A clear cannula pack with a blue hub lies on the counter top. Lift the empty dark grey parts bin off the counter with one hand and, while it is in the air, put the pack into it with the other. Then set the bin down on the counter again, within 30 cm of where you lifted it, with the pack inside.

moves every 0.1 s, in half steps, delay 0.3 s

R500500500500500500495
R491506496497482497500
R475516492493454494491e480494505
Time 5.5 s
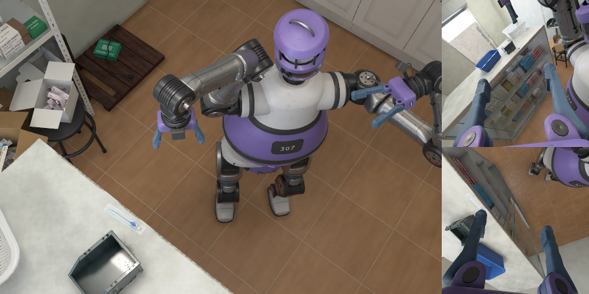C564 R485756379500600500599500515100e531739433 L606753406410526465472527592100e690808407

R464522489489434493500e475494500
R458526486487426495495e474494496
R456526485484422496500e478496489
R458526486482420498495e477498486
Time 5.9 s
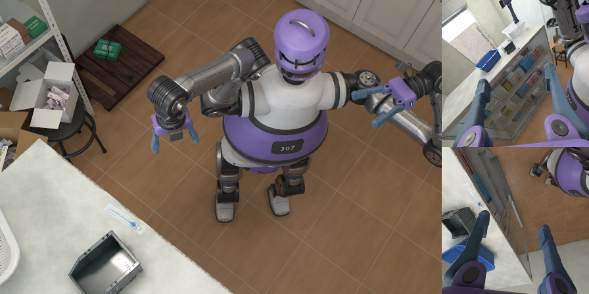C564 R481758378503600497593498537091e528738433 L606753406410526465472527592100e690808407

R458526486482422500500e474498488
R458526486481422502495e476500482
R458526486479422503500e474502481
R458526486477424503495e473504477
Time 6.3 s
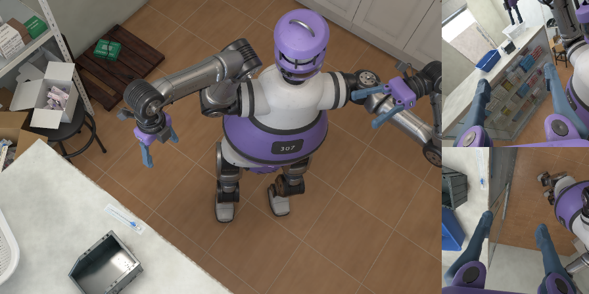C564 R472764375511599489556503583081e523737431 L606753406410526465472527592100e690808407

R458526486474424504500e471504476
R458526486473424508496e467502482
R458526486473424510500e462502487
R458524488471426509495e460502486
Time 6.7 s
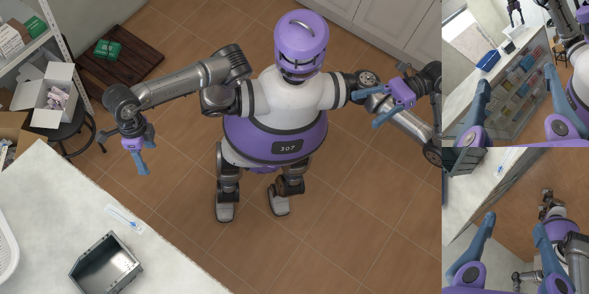C564 R463769371518596481502519598071e517738427 L606753406410526465472527592100e690808407

R458524486470426511500e458504488
R456526485468426513495e455504491
R456526485466428514500e455506489
R458526486465428516496e452506493
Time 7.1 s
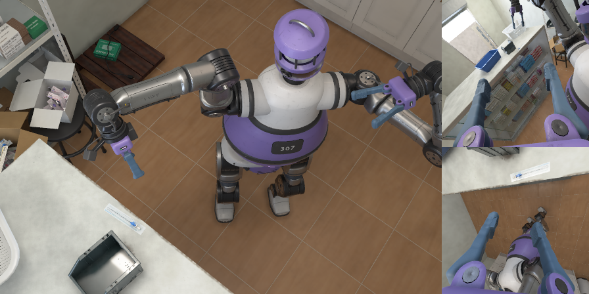C564 R453775368526593473448537577062e509738423 L606753406410526465472527592100e690808407

R458526486465430518500e452510494
R458524486462432520500e450512494
R458524486462432522500e453514489
R458524486460432521500e448514495
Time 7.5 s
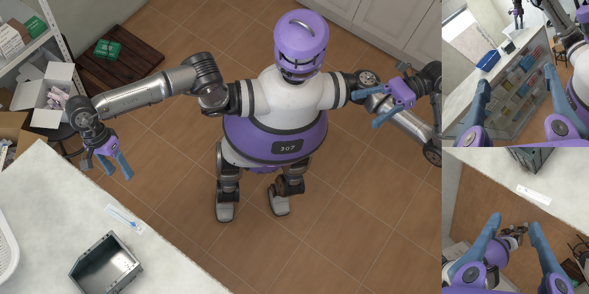C564 R444781365533588466414543527053e498739421 L606753406410526465472527592100e690808407

R458528486457434523500e448516495
R461532484457436525500e447518497
R472544479462444522500e459520492
R488562472469456517500e476520480
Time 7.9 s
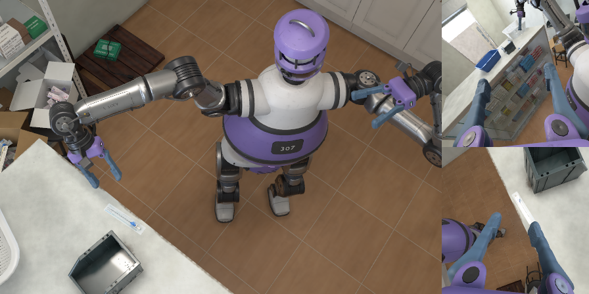C564 R435786362539582459409528469053e487742419 L606753406410526465472527592100e690808407

R500566473481474512500e495516470
R510554478492490506500e512512466
R512534486e515508471
R510518494e510504484
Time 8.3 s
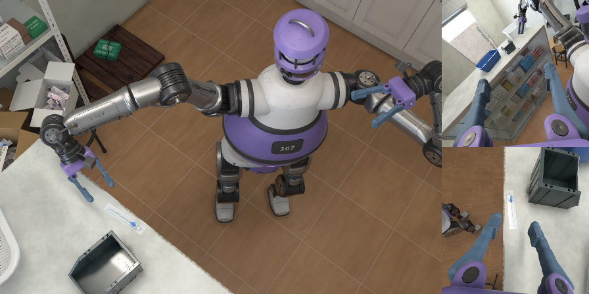C564 R430798357545577454426503433053e478747417 L606753406410526465472527592100e690808407

R504508499
hold
hold
R500504498
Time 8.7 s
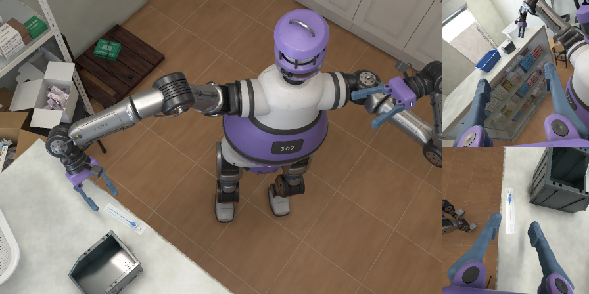C564 R432805354544577453427500431053e480749411 L606753406410526465472527592100e690808407

R507522498
R511544497
R514552495
R514552495
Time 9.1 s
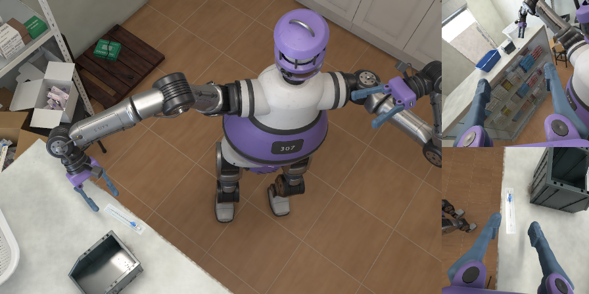C564 R432806354544577453427500431053e480749411 L606753406410526465472527592100e690808407

R512546495500502500500
R510538494
R508528494
R506520493
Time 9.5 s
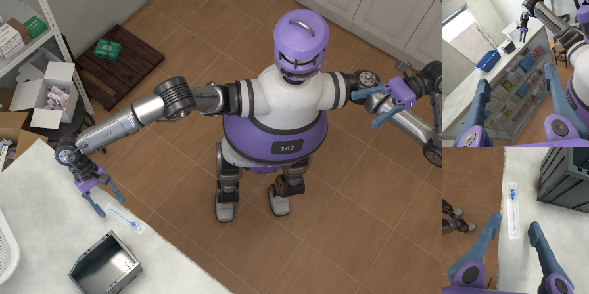C564 R435817353544577453427500431053e481750409 L606753406410526465472527592100e690808407

R505512497
R505510497
hold
R503510497500498498463
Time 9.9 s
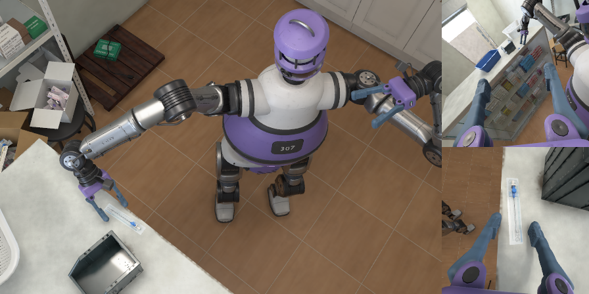C564 R436822352543577452427500432053e481751407 L606753406410526465472527592100e690808407

hold
hold
hold
R496510493502500499500
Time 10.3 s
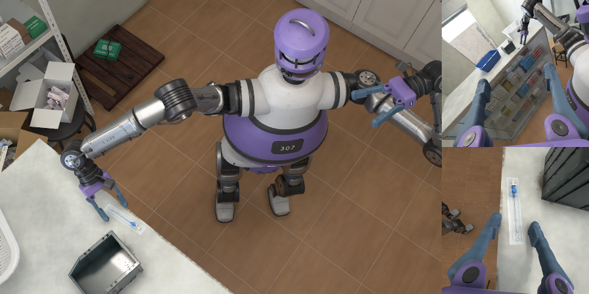C564 R436822352543576452427498432049e481751407 L607753406410526465472527592100e690808407

hold
hold
hold
hold
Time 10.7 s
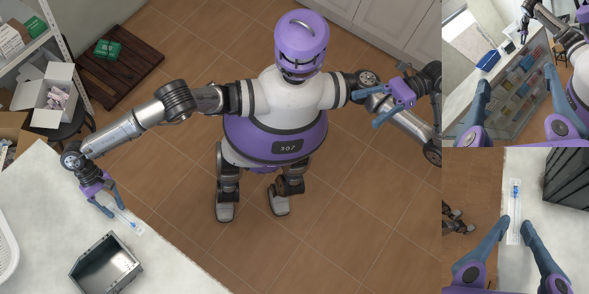C564 R437822352544576453427500432021e481751407 L607753406410526465472527592100e690808407

R499480498 L470518478505500495491
R501450496 L440536461511502490483
R515434497500494500500 L420546450515502487500
R536436503500486500500 L417550445516500485479
R565450503500478500500 L415554444516500483500
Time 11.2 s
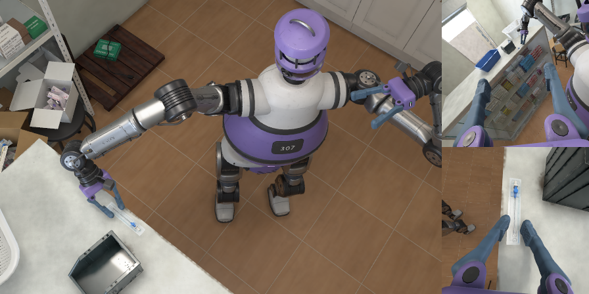C564 R437820352544576453427500432021e481751407 L604754404410528466473526593100e689808406

R588470503500470500500 L411556443516500483491
R602484502500464498500 L411556441514500485500
R608492504500462498500 L411554441514500485491
R610498504500460498500 L411554441514498483500e427496470
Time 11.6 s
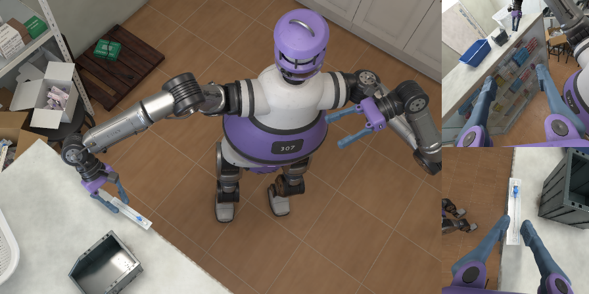C564 R445807352548577457434500425021e488747410 L586765393414542471476517596075e679807399

R610500504500460500500 L411554441514498483492
R610500504500460500500 L411554443512498484500
R610498504500460498500 L415552444512498484497
R612498505500460498500 L416550449510498486500
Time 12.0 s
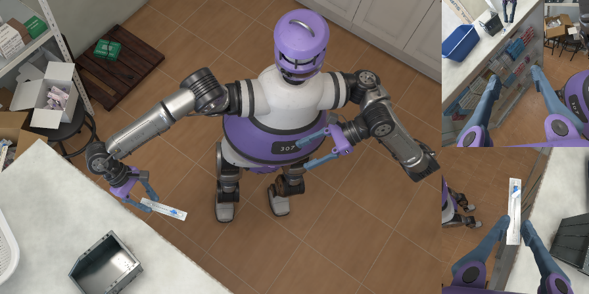C564 R468805353558577472457500410021e500743412 L567777380420555477478509597057e665806392

R606498505500462498500 L417546453507496487500
R592498504500468498500 L417540459506498491500
R571500503500474500500 L421534469503498495500
R539500501500486500500 L433526478
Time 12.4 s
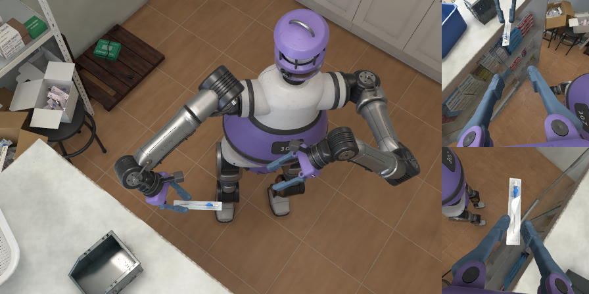C564 R493805354564577491486500401021e513743413 L547789368428567482478502598046e648804388

R512498501500496498500 L450516486
L469510492
L484504496
L494500499
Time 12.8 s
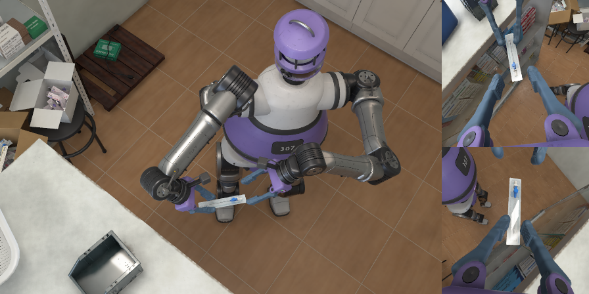C564 R508805354564577503505500400021e521743414 L531797361432571484477500597046e633802387

hold
L500500500
hold
L496502499
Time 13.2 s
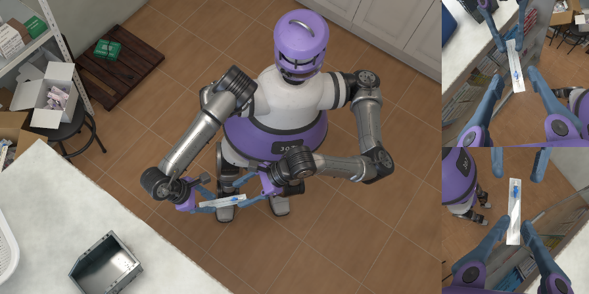C564 R508805354565576504505500400021e520743414 L526798360431571483477500597046e629802388

L481506495
L463512491500502498500
L461516491
L467518492
L479518495
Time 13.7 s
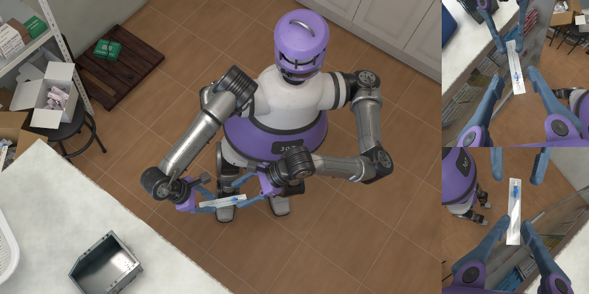C564 R508805354565576504505500400021e520743414 L524799359431571483477500597046e628802388

L488516497
L494512499
hold
hold
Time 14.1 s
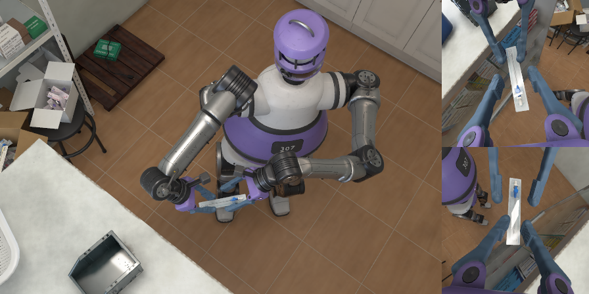C564 R508805354565576504505500400021e520743414 L517803357432572484478500597046e621802389

L500500500500500500470
hold
hold
hold
